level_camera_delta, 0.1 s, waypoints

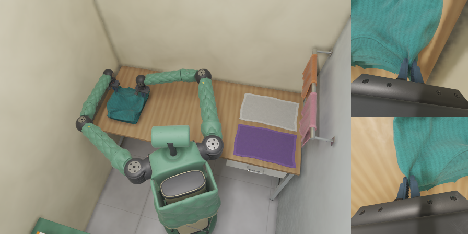R -441 1746 1344, -11 99 3, -95 -11 28, 6. L -695 1746 1422, 0 100 1, -96 0 28, 9. Base. Camera 2698, -8 84 54, 100 10 0

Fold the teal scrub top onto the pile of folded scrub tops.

R498490497499500498501 L499490498499500500496 B500500500
